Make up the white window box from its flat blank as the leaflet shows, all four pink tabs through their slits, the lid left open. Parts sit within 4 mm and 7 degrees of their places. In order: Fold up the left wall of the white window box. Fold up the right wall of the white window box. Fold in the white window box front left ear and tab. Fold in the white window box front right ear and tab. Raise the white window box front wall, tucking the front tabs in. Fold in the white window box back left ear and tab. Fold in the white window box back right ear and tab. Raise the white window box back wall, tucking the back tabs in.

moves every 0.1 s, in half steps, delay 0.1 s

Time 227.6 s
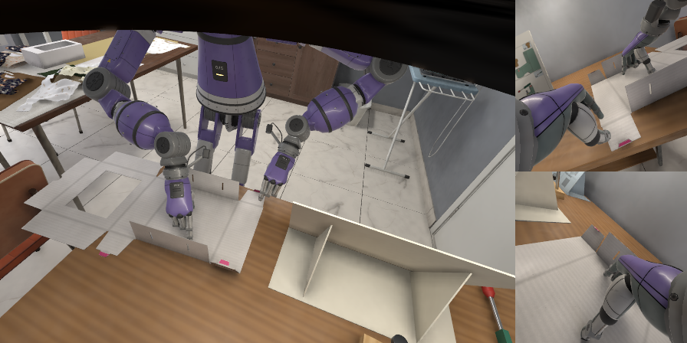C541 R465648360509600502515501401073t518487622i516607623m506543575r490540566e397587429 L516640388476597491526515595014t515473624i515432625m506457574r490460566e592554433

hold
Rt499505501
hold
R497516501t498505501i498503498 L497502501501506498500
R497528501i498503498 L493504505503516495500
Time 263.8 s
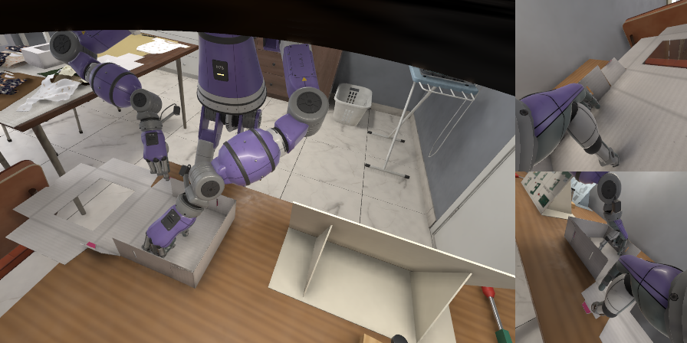C541 R440640402513599495522493403014t515526625i515567625m506543574r490540566e362573460 L454647342491599507570501572064t514509623i515404626m506457574r490460566e535572391

R492500494 L503510499501496498500t501499501i500502501 B498508491
R494502494500496500500 L504510497501496498500 B498509489
R493500492500496500500 L505510498501494498500 B498511488
R491500491500494500500 L505512498504494497500t502499500i501501500 B497512486
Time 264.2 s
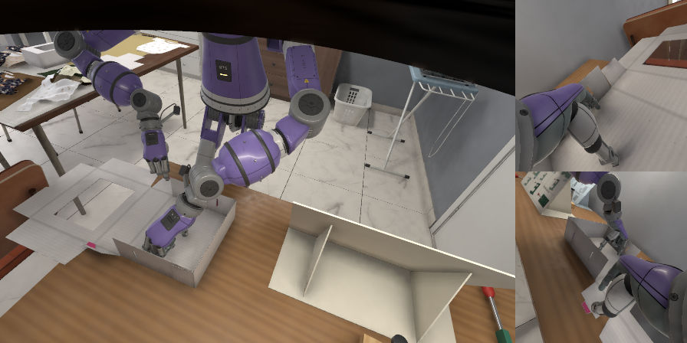C541 R439640402513599495522492403014t515526625i515567625m506543574r490540566e364572463 L453647342491599507570502571063t515509623i515405626m506457574r490460566e536572390

R490500490500494500500 L506512497504494497500 B497513485
R489502492500492500500 L506512497501494498500i501500500 B497513483
R488502489500492500500 L505512498501492498500t501499500 B497514483
R486502488500492500500 L506512497501492498500 B496516482
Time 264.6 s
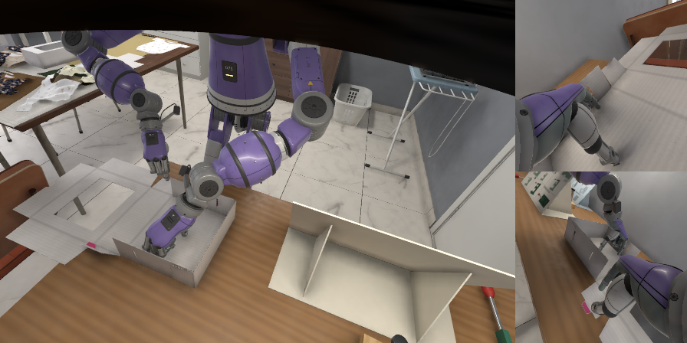C541 R439640402513599495523492403014t515526625i515567625m506543574r490540566e368570467 L454647341491599507570502571063t516509623i516405626m506457574r490460566e537573388

R488500489502492501500 L506512497503492499500 B496516481
R489498487500492500500 L506512497503492499500 B496516480
R487500486500492500500 L506512497501492498500t500499500i500501500 B497517480
R486502488500492500500 L504512497501492498500 B497518479
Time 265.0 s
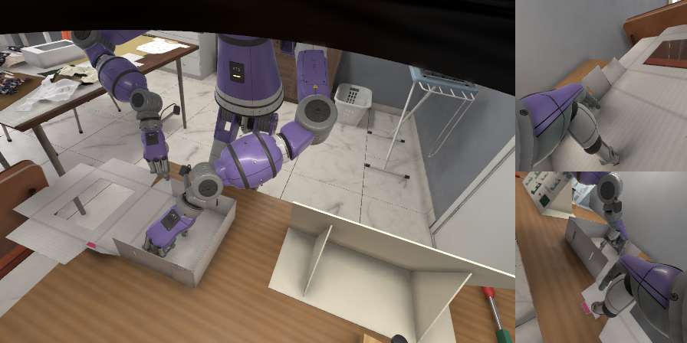C541 R439640402513599495523492403014t515526625i515567625m506543574r490540566e373567472 L454647342491599507570501572063t516508623i516404626m506457574r490460566e539573385

R489500487500492500500 L506512497501492498500 B496518479
R487500486501492498500 L507512495503490499500 B496517479
R485500490501492498500 L506512497501490498500 B496517480
R484500487500492500500 L506512497501492498500 B496517480
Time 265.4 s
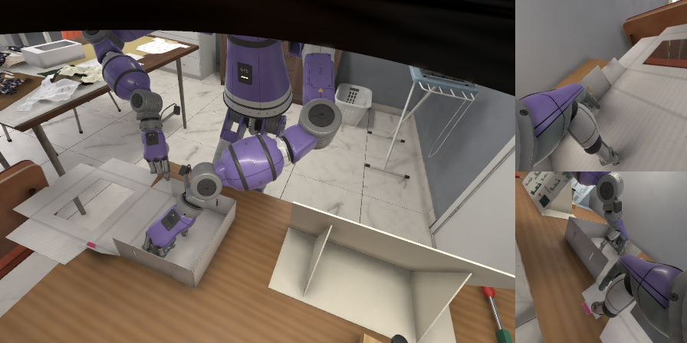C541 R439640402513599496523493403014t515526625i515567625m506543574r490540566e379565477 L454647342491599507570501572062t516508623i516404626m506457574r490460566e541574382

R489500487500492500500 L506512497501492498500 B496516480
R488502489500492500500 L506512497501492498500 B497516481
R488500489500492500500 L506512497501492498500i500502501 B497515482
R488502489500494500500 L505512496503494499500 B497515483
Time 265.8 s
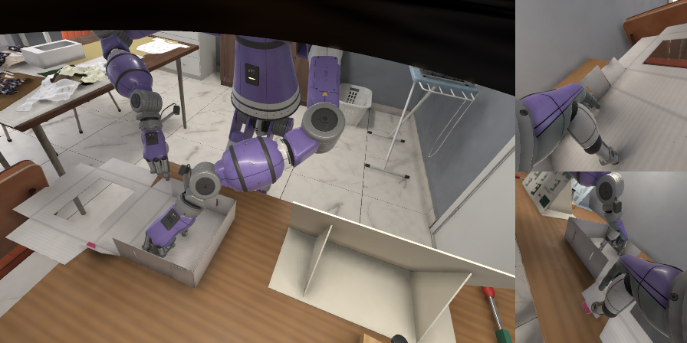C541 R439640402513599495523492403014t515526625i515567625m506543574r490540566e385562481 L454647342492599507570501572062t516507623i515404626m506457574r490460566e542575378

R490500490500494500500 L506512497503494499500 B497513484
R490502493500494500500 L505512498501494498500 B497512485
R490500490500494500500 L505512498501494498500 B497511486
R491500491 L505512498501494498500i501500500 B498510488
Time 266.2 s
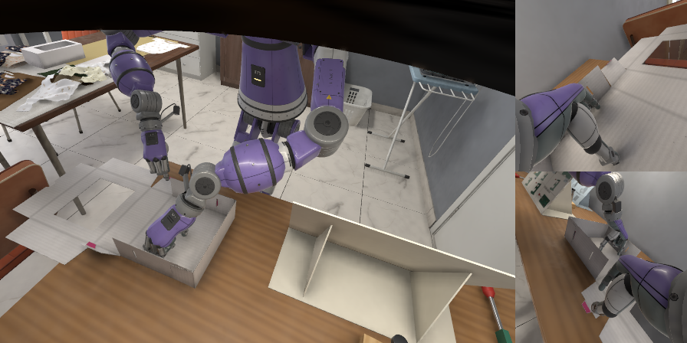C541 R439640402513599495523492403014t515526625i515567625m506543574r490540566e390560483 L454647342491599507570501572062t516508623i515404626m506457574r490460566e543575376

R492500494500496500500 Lt502500500 B498509490
R493502496 L503512499501496498500i501499499 B498508491
R496502495500496500500 Lt502500500 B499506492
R496500495 L504512502 B499505494
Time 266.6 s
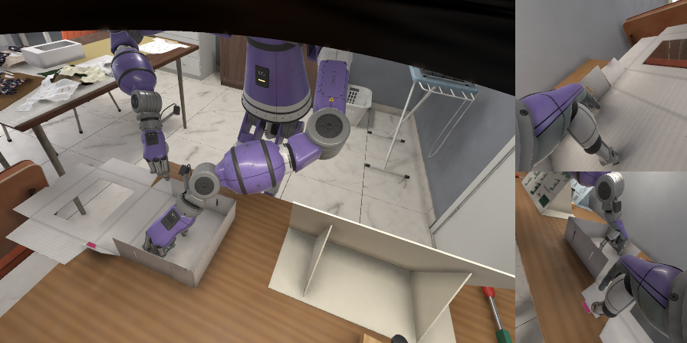C541 R440640402513599495522492403014t515526625i515567625m506543574r490540566e394558484 L454647342491599507570501572062t516508623i516404626m506457574r490460566e544575374

L502510501501498498500t502500500 B499503496
Lt503500500i501501501
hold
Li500502501
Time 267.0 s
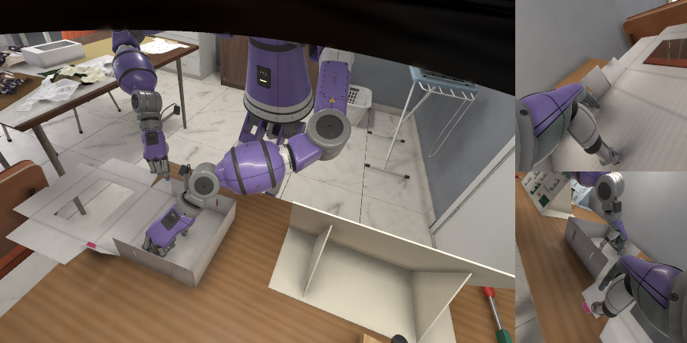C541 R440640402513599495522492403014t515526625i515567625m506543574r490540566e395558484 L454647342492599507570501572062t517507623i516403626m506457574r490460566e544576373

hold
hold
R502502501 L500504500500500500500
R511512508498500499500 L500514500
R522524514496500498500 L500526500
